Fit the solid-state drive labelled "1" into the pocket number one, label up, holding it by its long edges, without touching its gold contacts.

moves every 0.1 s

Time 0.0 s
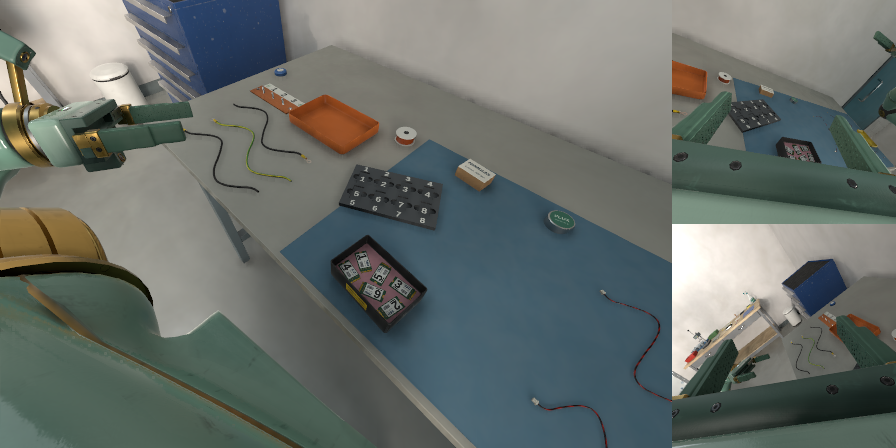C553 R539498308444506583578539549110e614544236 L453548330594507534534470411110e391585254

hold
L504503503
L511510508
L521518514499499501500
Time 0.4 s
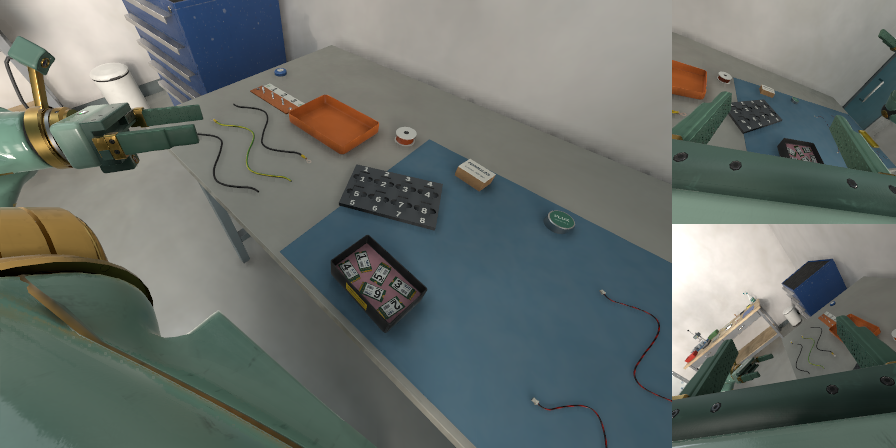C553 R539498308444506583578539549110e614544236 L457551333594507534534470411110e391586255

R500499499 L530525519498498501500
R500499499 L536529522497497502500
L539530523496497503500
L541529521494496504500
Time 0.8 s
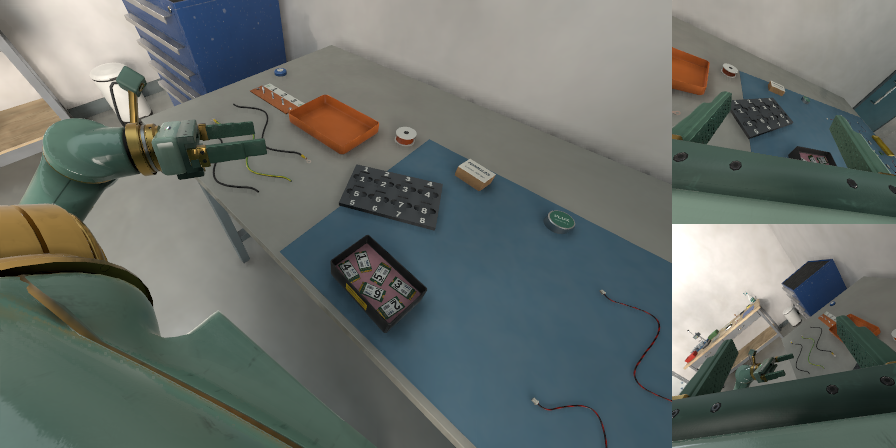C553 R539498308444506583578539549110e614544236 L473563343592511537538466414110e391587264

L543528519492496506500
L541525515491496507500e500495539
L536521512491495507489
L534518508489495508500
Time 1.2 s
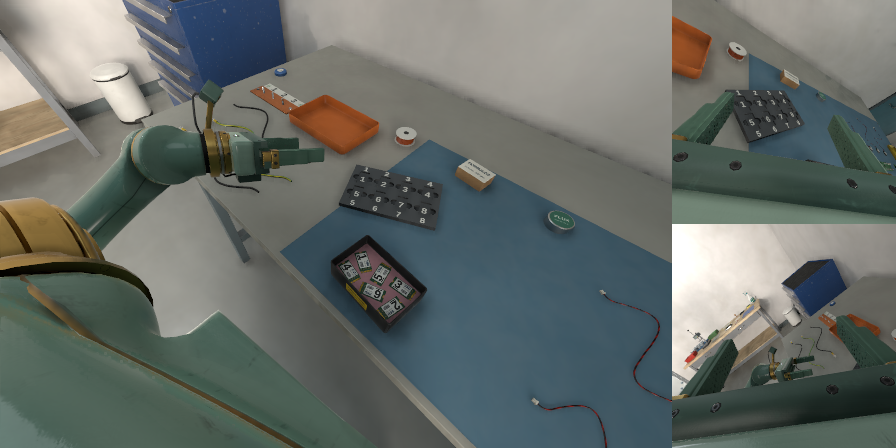C553 R539498308444506583578539549110e614544236 L491573349588525539547459422099e392586280

L535516505487495509484
L536515501484494511500
L536514497482492513490
L532511493481490515500
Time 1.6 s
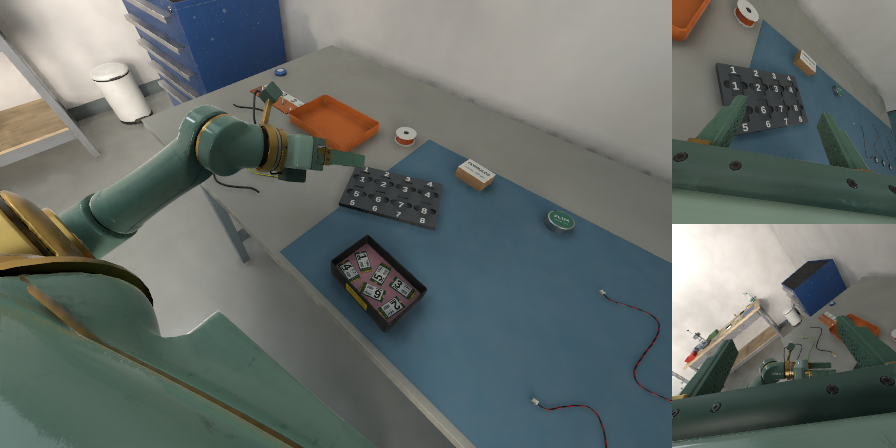C553 R539498308444506583578539549110e614544236 L505579350581545538558450436079e400584302

L526508489482490515491
L520506485483490514500
L515504481484490513490
L512503478485490513500e536480536
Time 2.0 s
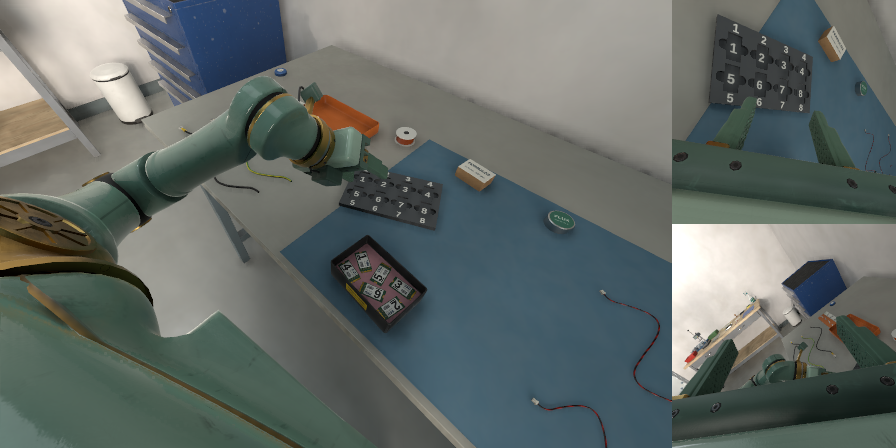C553 R539498308444506583578539549110e614544236 L516583342561572533579451462060e416578322

L509503475486489514491e535473535
L506503472488488514500e534465533
L503504468489487514490e536461529
L499505465492485515500e541457526
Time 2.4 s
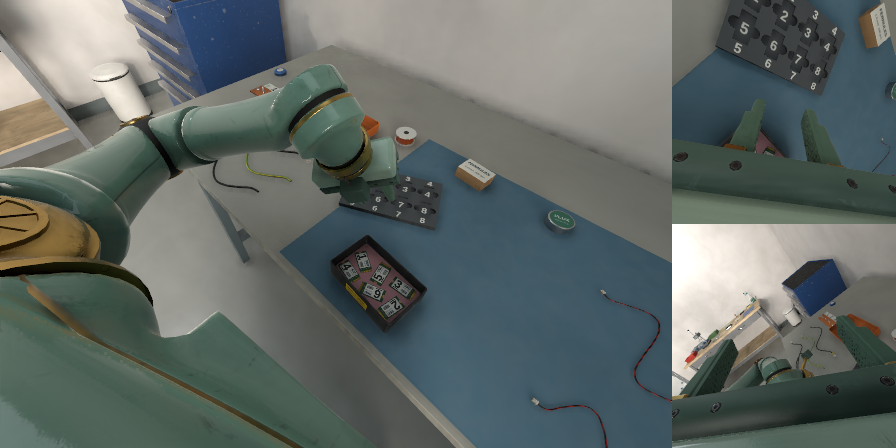C553 R539498308444506583578539549110e614544236 L518585329537588529593465486041e431564336

L497507462496484516491e549455522
L495509462501484517500e557453516
L494511465507484517494e567453507
L494512471511486515500e568460498
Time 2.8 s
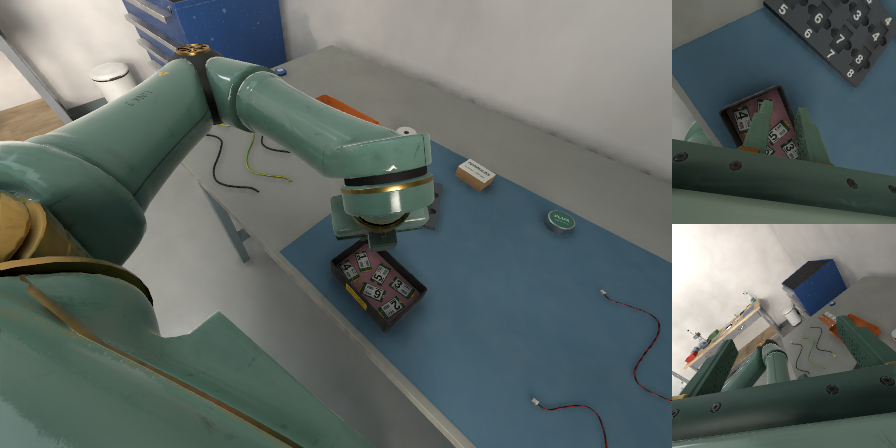C553 R539498308444506583578539549110e614544236 L516590314506591540599489509026e456544343

L495511478512488512500e562470490
L496508485510492509500e548480487
L498505490507495506500e532488489
L499503493504497504500e520493493
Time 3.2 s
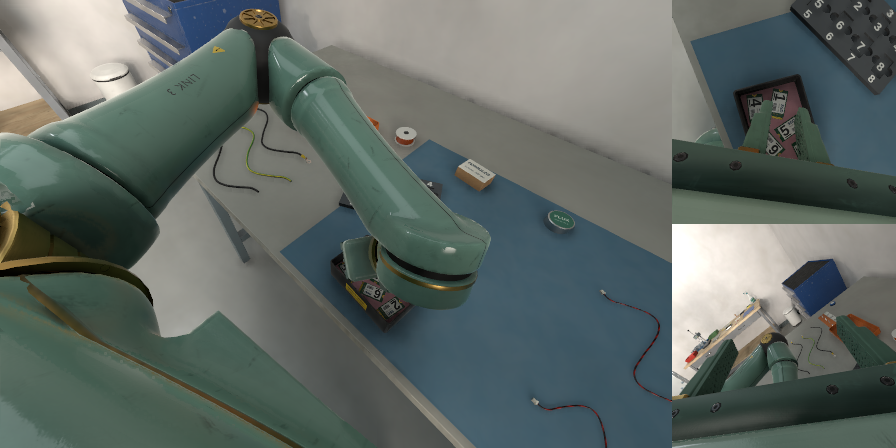C553 R539498308444506583578539549110e614544236 L514593308490585552598499520026e478534339

L499501497502498502500e510495496
hold
L500500499
hold
hold
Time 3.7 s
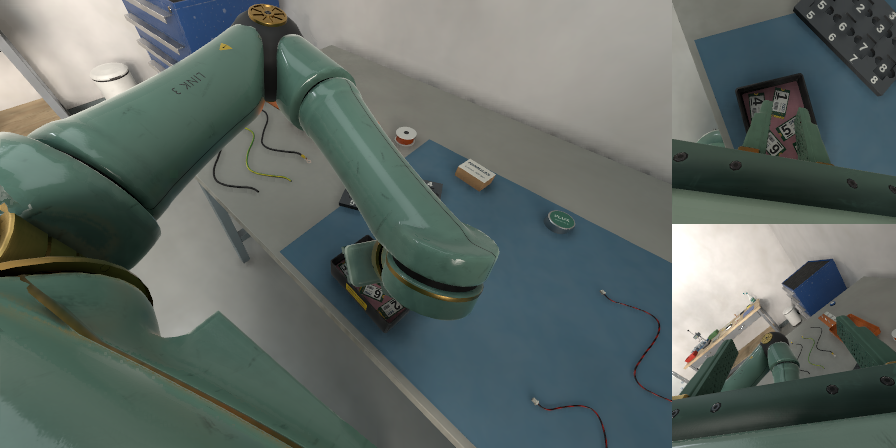C553 R539498308444506583578539549110e614544236 L514594308489584553598500521026e480532338

L500500500
L498502505501500501500e497495502
L496506511502501501500e494492503
L495512513502501500500e494495502
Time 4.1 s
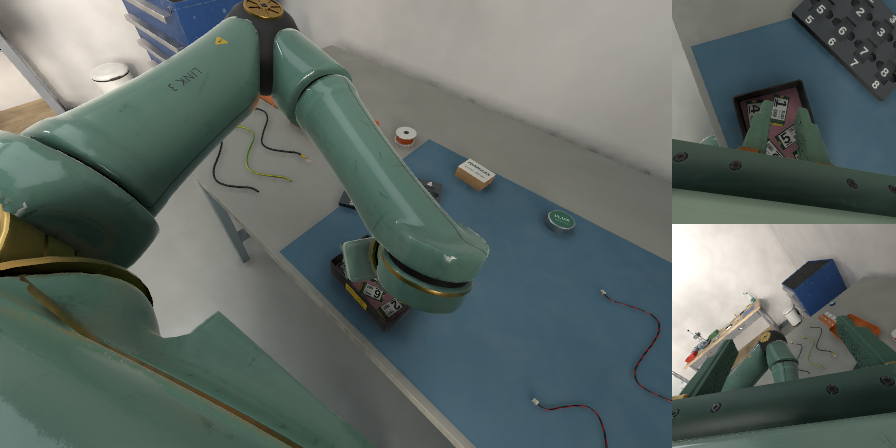C553 R539498308444506583578539549110e614544236 L513596311488583555598500521026e479531338

L496518511502500500500e497500501
L498517506e501502500
L499512501e503502499
L499506500e502500499
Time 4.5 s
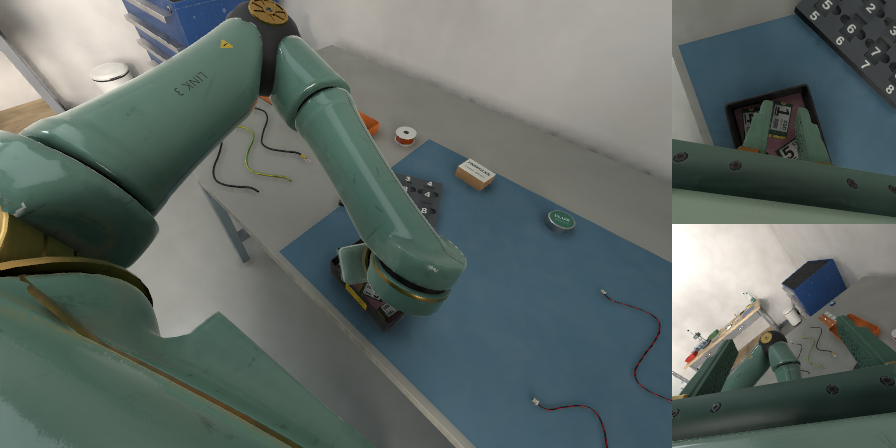C553 R539497308444506583578539549110e614544236 L512602313488582556598500521026e479531338

L500502500e501498499
hold
hold
hold
L500501500
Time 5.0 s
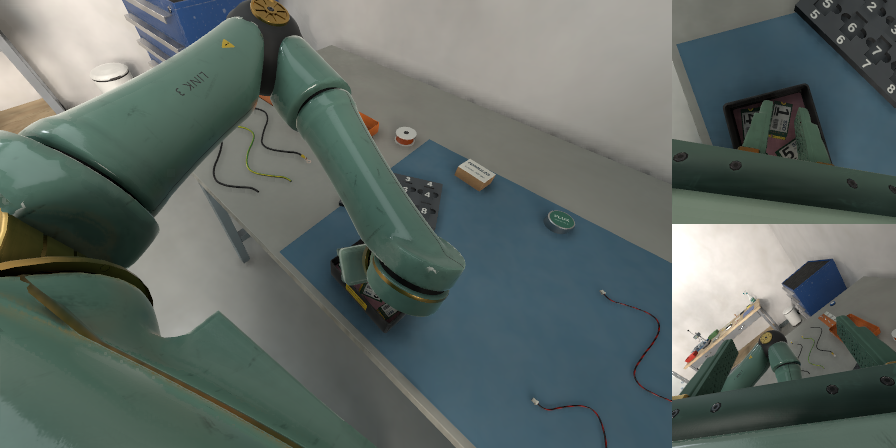C553 R539498308444506583578539549110e614544236 L512603313488582556598500521026e479531338

L499502501e501498499
L499502501e502495499
L500502500e502497499
L500502499e502498499
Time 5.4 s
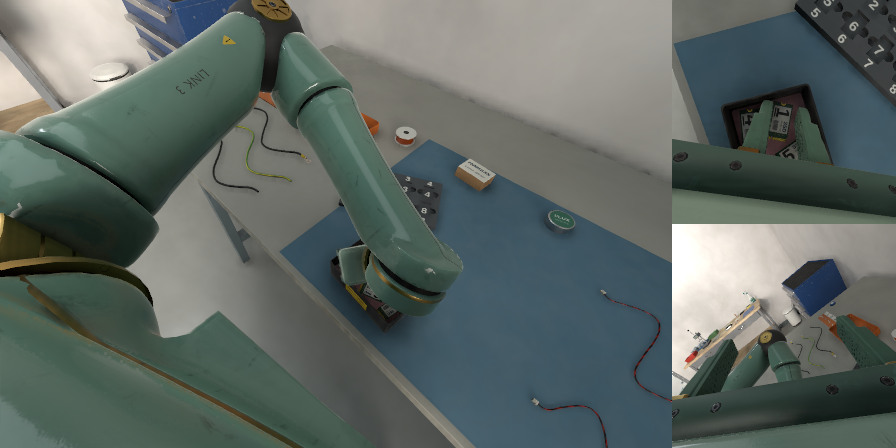C553 R539498308444506583578539549110e614544236 L512604314488582556598500521026e480530338

L500502499500500499500e503496498
hold
L500501500500500500500
hold
hold
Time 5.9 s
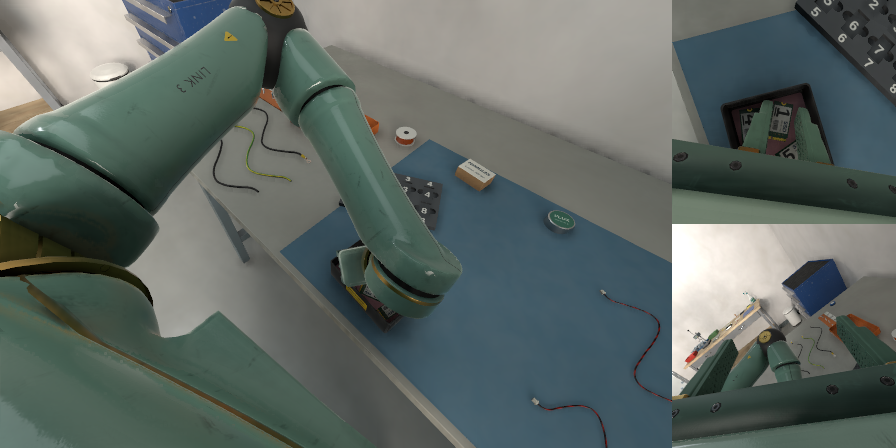C553 R539498308444506583578539549110e614544236 L512604314489582556598500521026e481528337

L499501500500500500491
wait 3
L499501500500500500495
hold
hold
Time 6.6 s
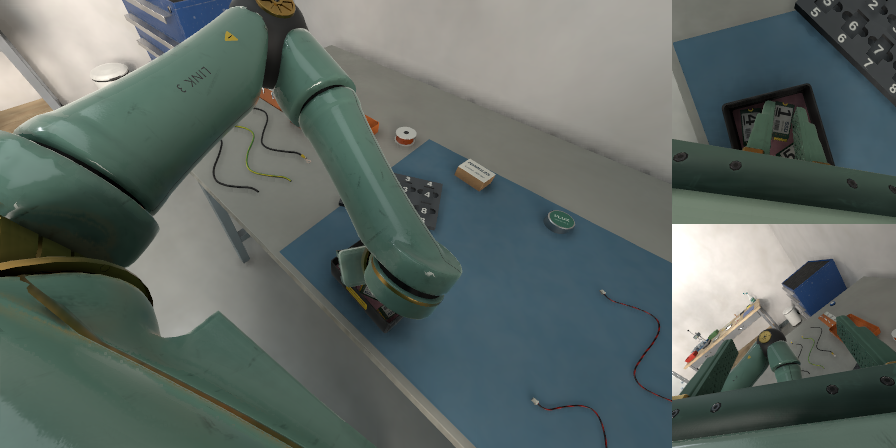C553 R539498308444506583578539549110e614544236 L512604314489582556598500520021e481528337

L500490500e499488499
L500479502e497476498
L501470510499503499500e483472502
L502467522499507498500e467470506
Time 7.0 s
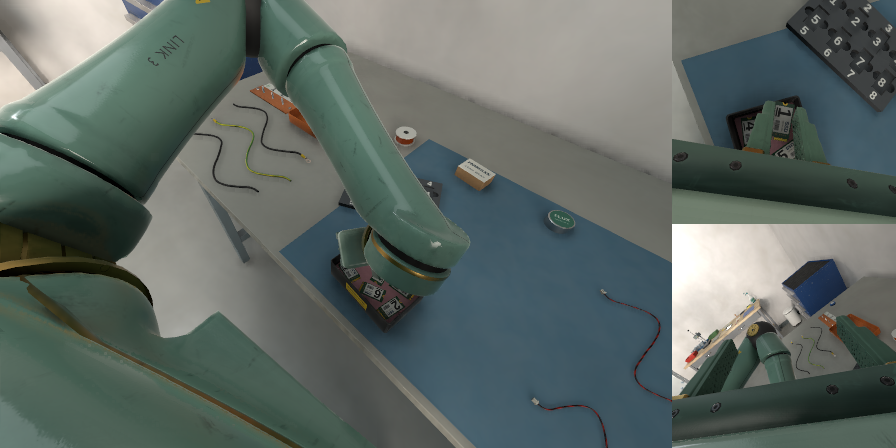C553 R539497308444506583578539550110e614544236 L512596316490582556598499518021e478520338

L503472537499510498500e455477508
L503481547498512498500
L503491552498513497500
L504498554499514496500
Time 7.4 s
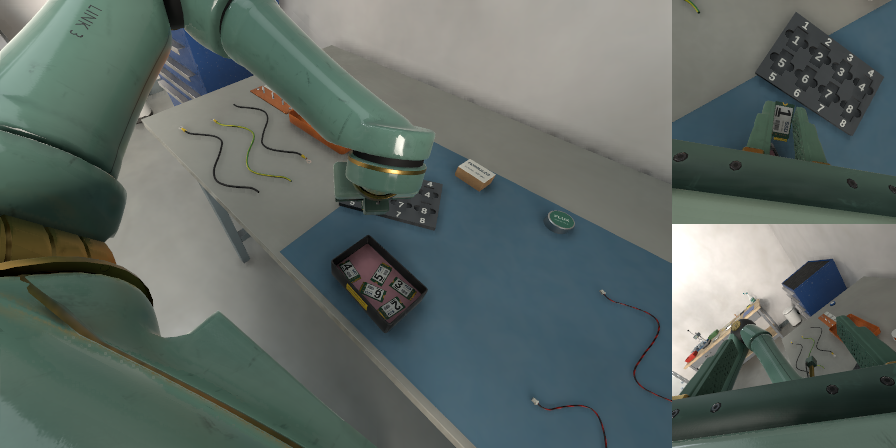C553 R539498308444506583578539549110e614545236 L514588335502584554600496501021e456514341

L504504554500514497500
L503509553499514497500
L502515552499514497500
L502521548499514497500
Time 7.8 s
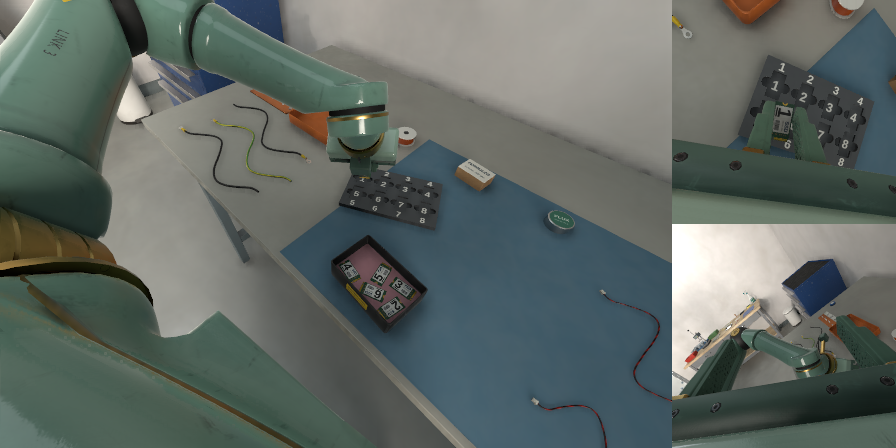C553 R539498308444506583578539549110e614544236 L517593361519585549597491478021e439522342

L501525538500512497500
L501526527500509497500
L501523515500506498500
L500518506
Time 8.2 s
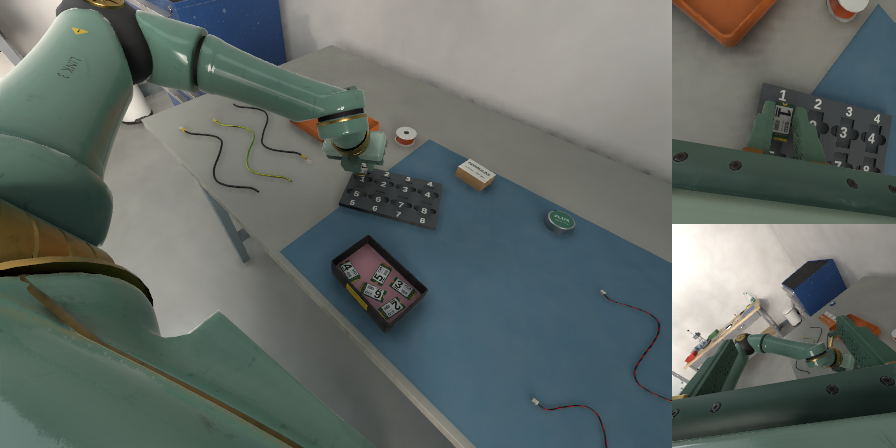C553 R539498308444506583578539549110e614544236 L518602371527585546594488467021e434530342

L500511501500501500500
L500504500
hold
hold
L500500499
hold
L500500499
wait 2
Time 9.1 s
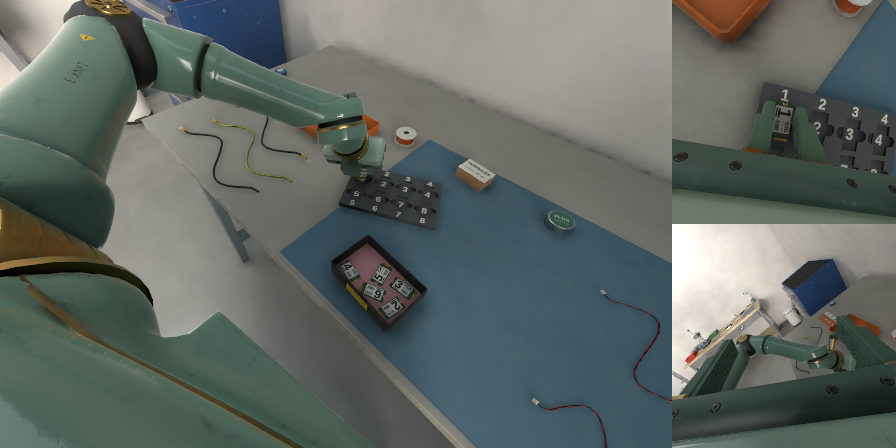C553 R539498308444506583578539549110e614544236 L518605371527585546593488466021e435532343

L500500499
L500501498
L501503498
L501504498501500500500
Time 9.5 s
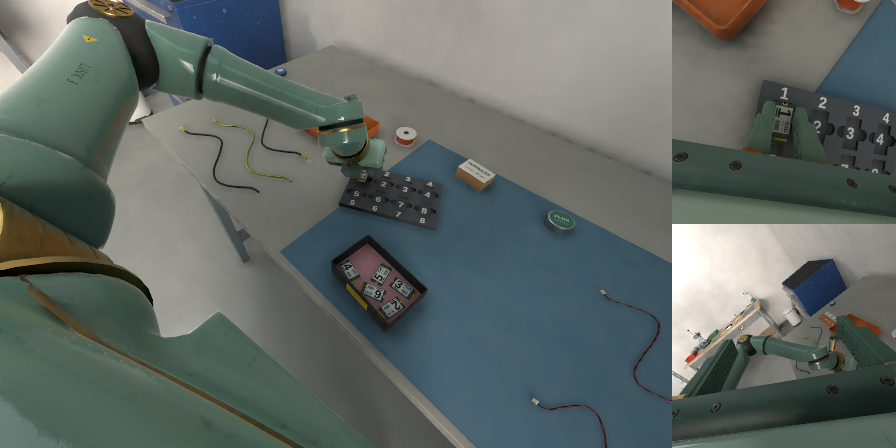C553 R539498308444506583578539549110e614544236 L518606371527585546593488466021e435532343

L500504499
L499503499
L499502500
hold
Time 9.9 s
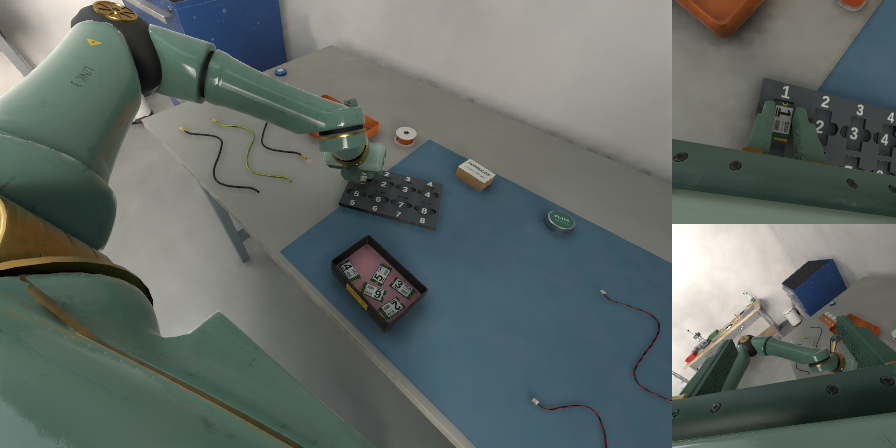C553 R539498308444506583578539549110e614544236 L518608371527584546593488466021e435533343

L499500501
L499501502501500501500
L500501501503500503500
L500501499504500504500
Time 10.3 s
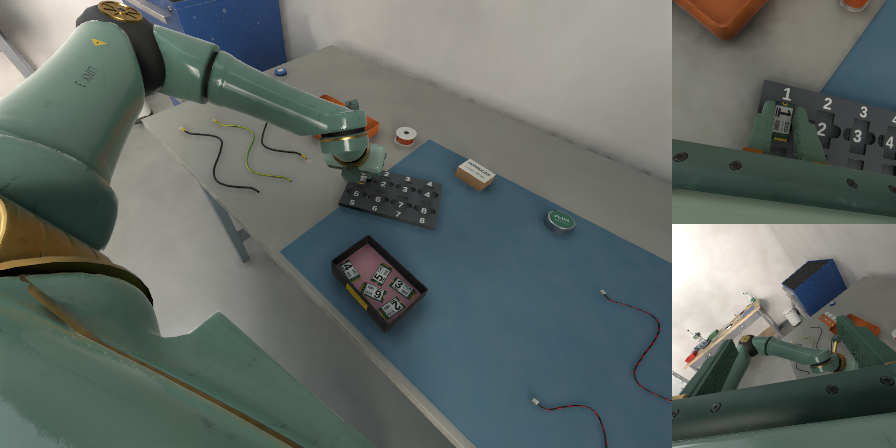C553 R539498308444506583578539549110e614544236 L518608371525584549594492466021e436533343

L501501498505500505500
L500501499505500505500
L500500499504500503500
L500500499502500502500
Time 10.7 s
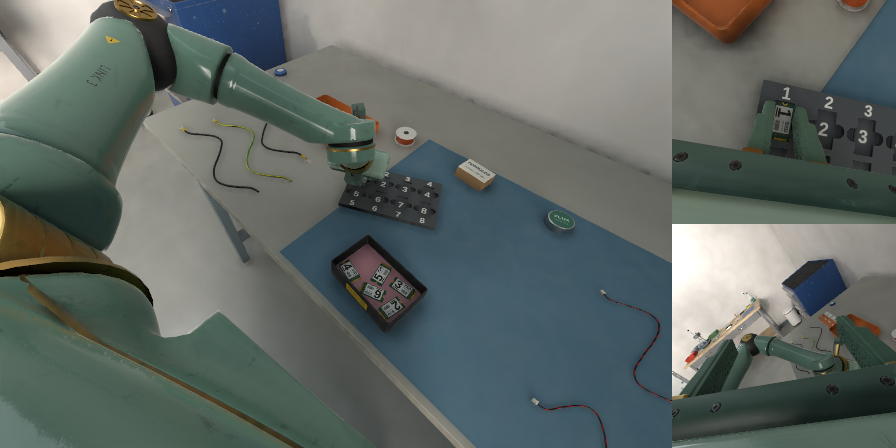C553 R539498308444506583578539549110e614544236 L518609371520582554594499466021e440532343

hold
L500500500500500500500
hold
hold
L500500499500500500510
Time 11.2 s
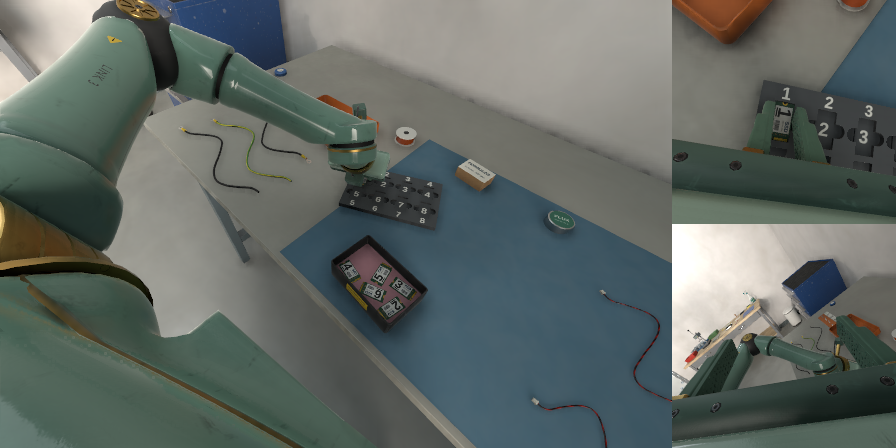C553 R539498308444506583578539549110e614544236 L518609371520582554594500466026e441532344

L500500499500500500503
L500499499
L500496500500500500497
L499490500
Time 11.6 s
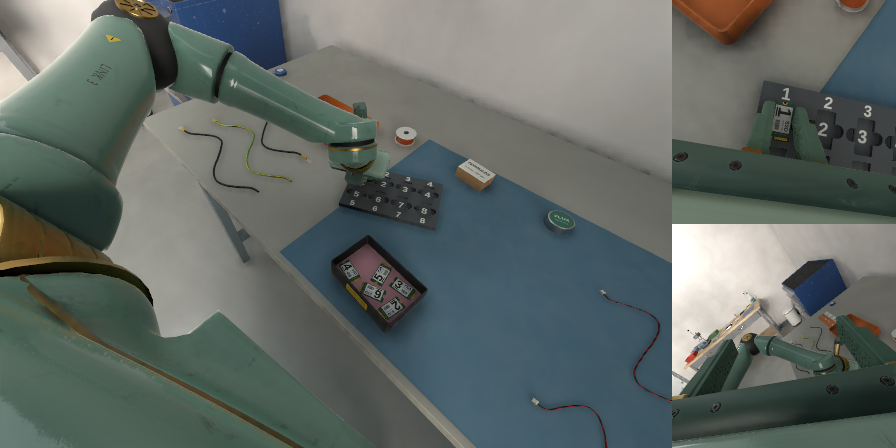C553 R539498308444506583578539549110e614544236 L518608371520582554594500466022e441532343

L499485499
L499479497500500500517e496487499
L499473494e495482498
L497468491500500500521
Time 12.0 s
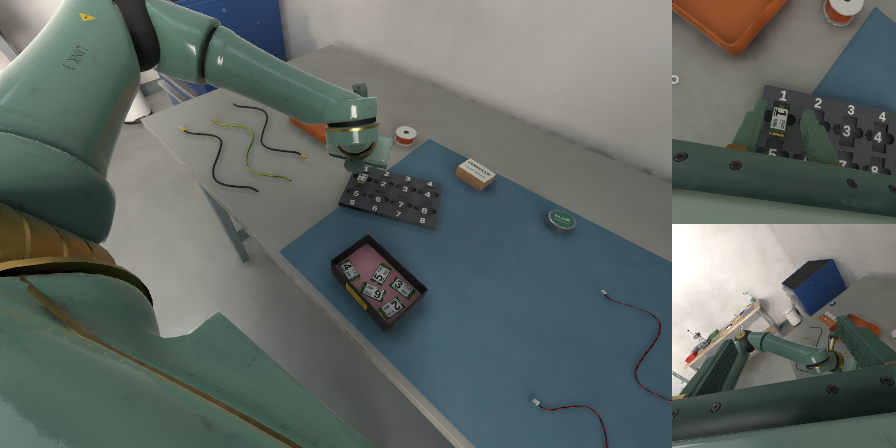C553 R539497308444506583578539550110e614544236 L517597369520582554594500466053e439526343

L496466487
L495471485500500500520
L496478486
L497484489
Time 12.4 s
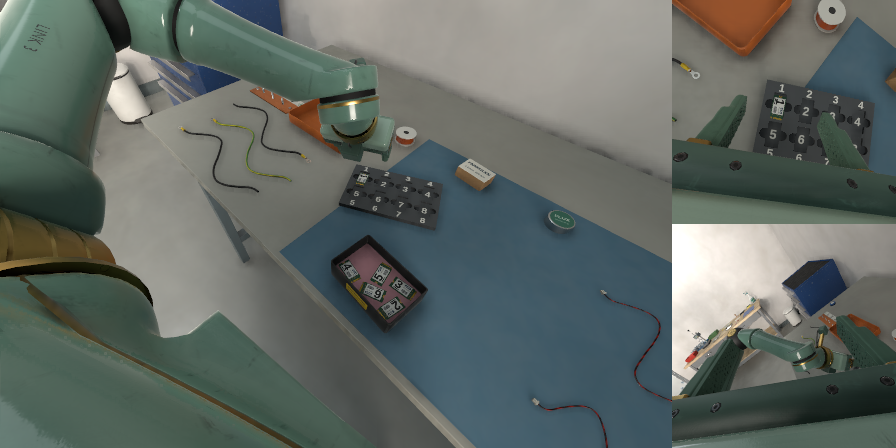C553 R539497308444506583578539550110e614544236 L515586363520581554594500465079e435520341

L497489492
L498493494
hold
hold
hold
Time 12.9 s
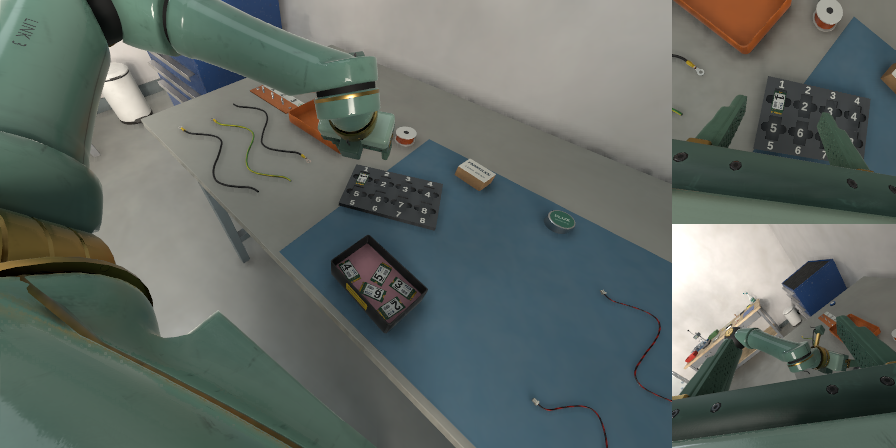C553 R539497308444506583578539549110e614544236 L514584361520582554594500466079e434518340

hold
L499499500
hold
hold
L500499500
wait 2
L501507507499500500480
L503516514498500500461
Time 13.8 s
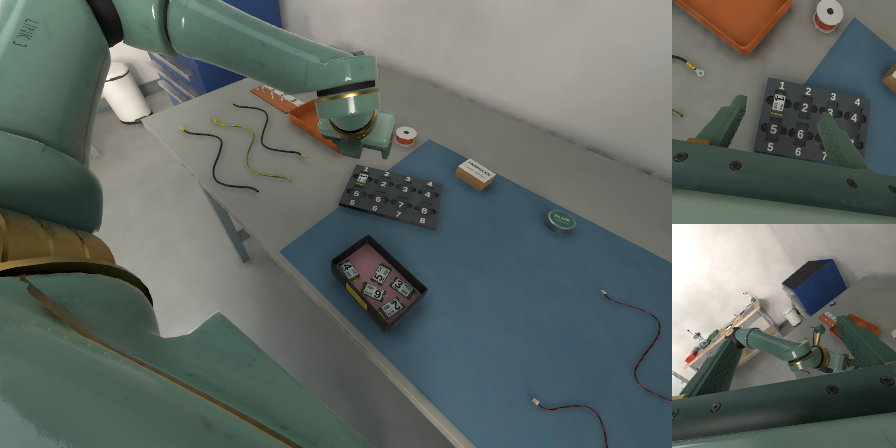C553 R539497308444506583578539550110e614544236 L515585363520582554594500466074e434519341

L505526517496500501500
L505533517496500502481e513513504
L503535512497500502500
L501532506
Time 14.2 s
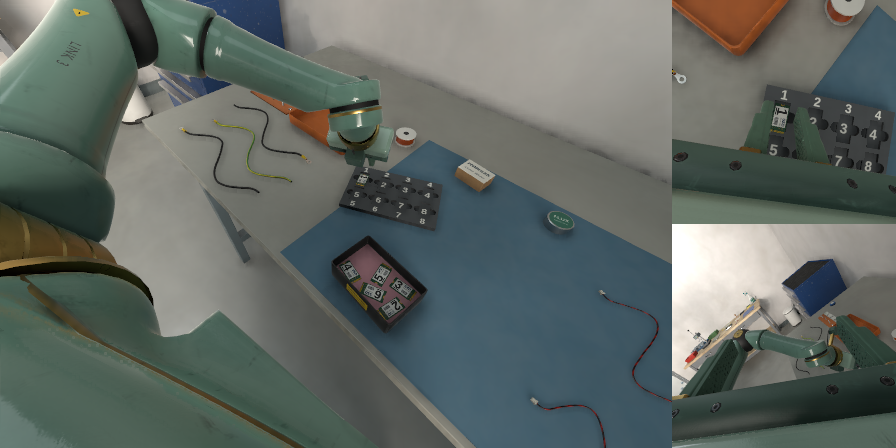C553 R539498308444506583578539549110e614545236 L517597370518585550594500466024e439526343

L500525502
L499516500
L499508499
L500503499
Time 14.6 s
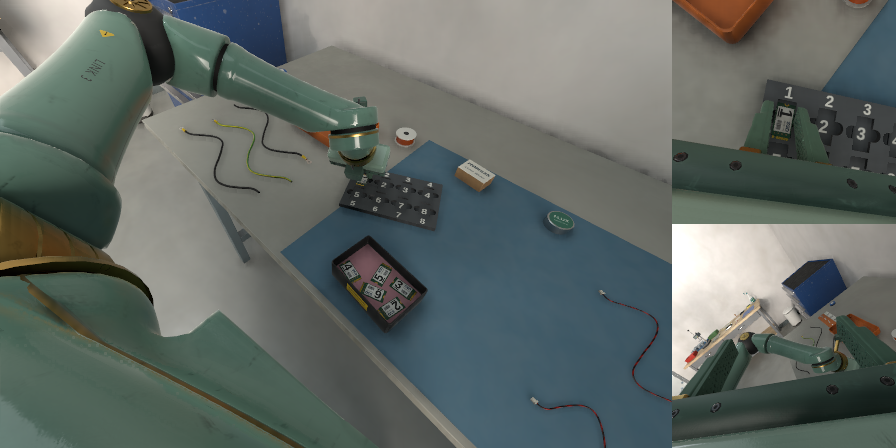C553 R539498309444506583578539549110e614545236 L517607371518585549594500466024e440531343

hold
hold
hold
L500500499499500500500
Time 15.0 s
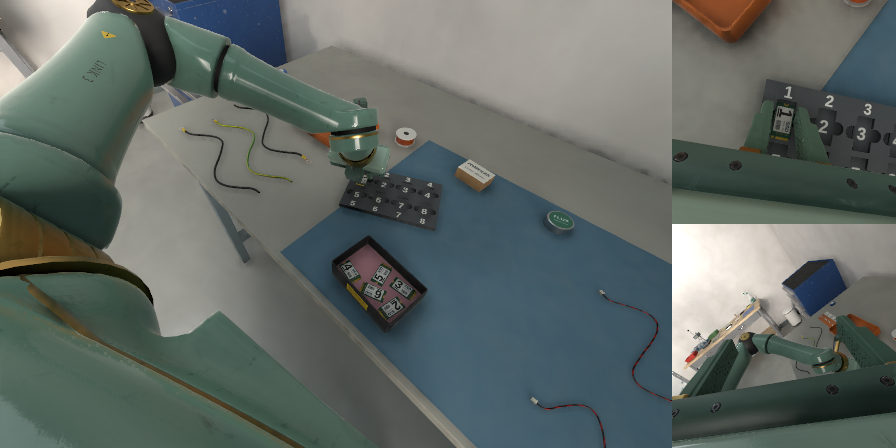C553 R539498308444506583578539549110e614545236 L517608371518586549594500466024e441531344

L501500499
L501501499
L501501499
hold
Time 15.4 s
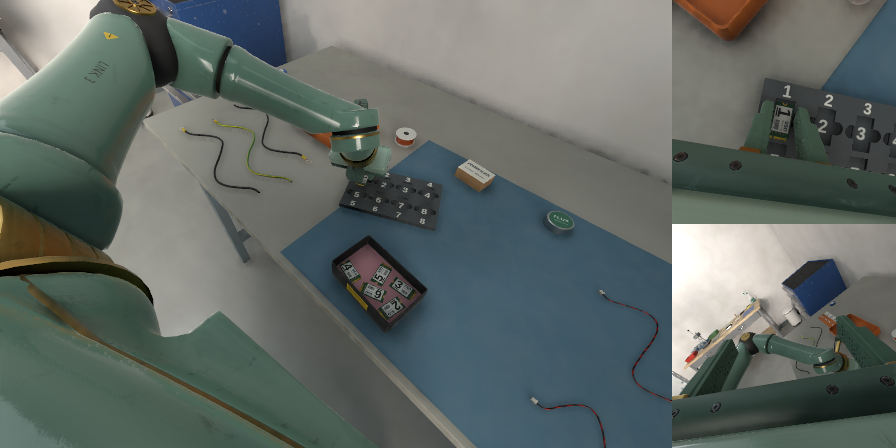C553 R539498309444506583578539549110e614545236 L518608370518586548594500466024e441531344

L500500499
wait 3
L500500499
L500502499
hold
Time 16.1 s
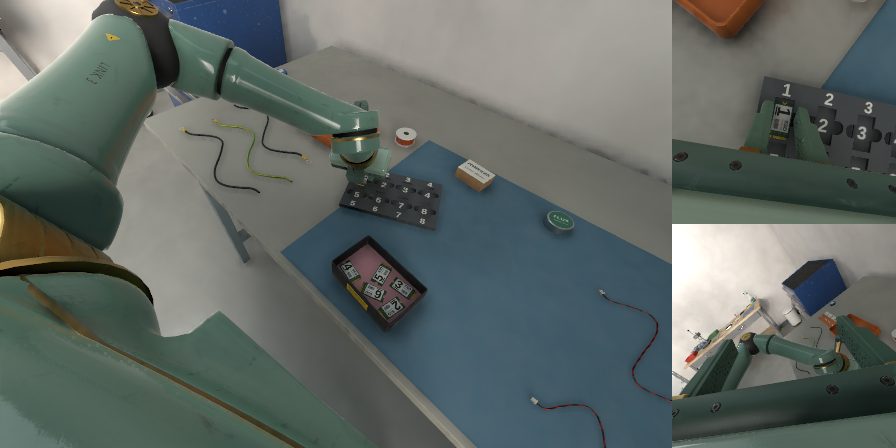C553 R539498309444506583578539549110e614545236 L518609370518586548594500466024e441532344

L499501500
L499501500500500500493
hold
hold
L500499499
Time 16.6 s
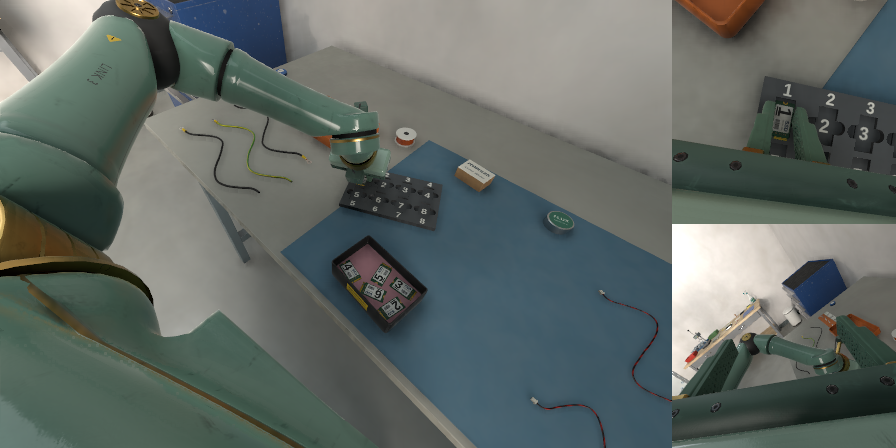C553 R539498309444506583578539549110e614545236 L518609370518586548594500466021e441532344

L500499499500501499495
hold
L500500500500500500500
hold
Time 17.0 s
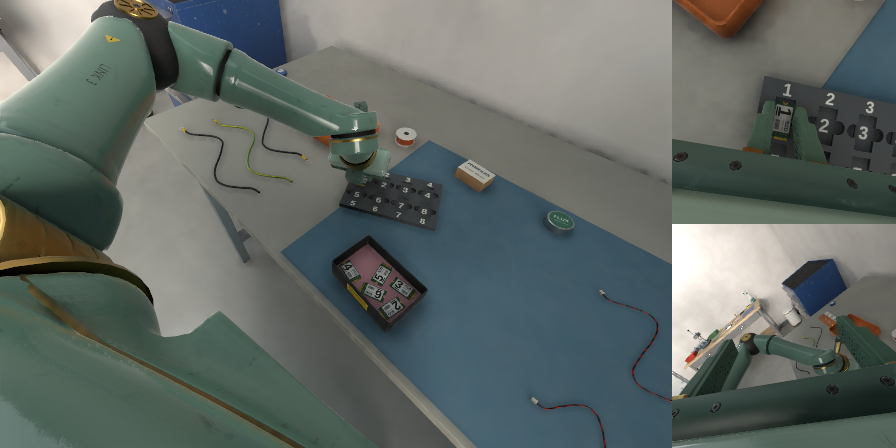C553 R539498309444506583578539549110e614545236 L518609370518586548594499465021e441532344

hold
hold
L500499500500499500500
L500499501
L501499502500499500500
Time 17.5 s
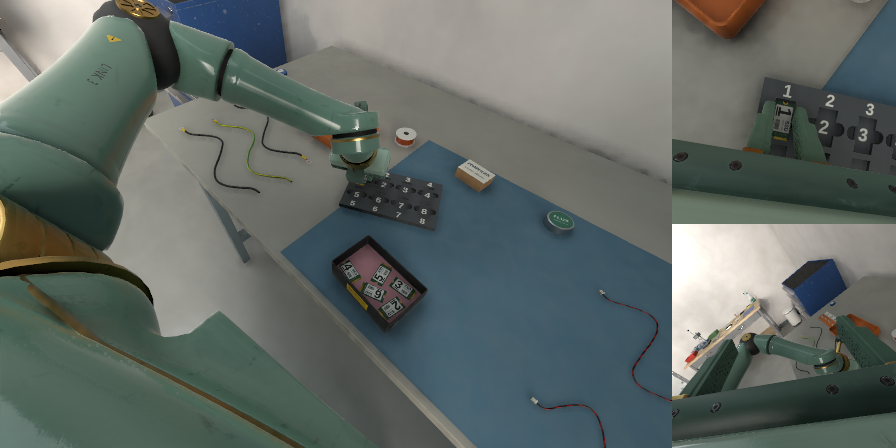C553 R539498309444506583578539549110e614545236 L518609371518586548594500466021e441532344

L501499502
L500499501502499499500
L499500500505500498500
L499500500506500498500
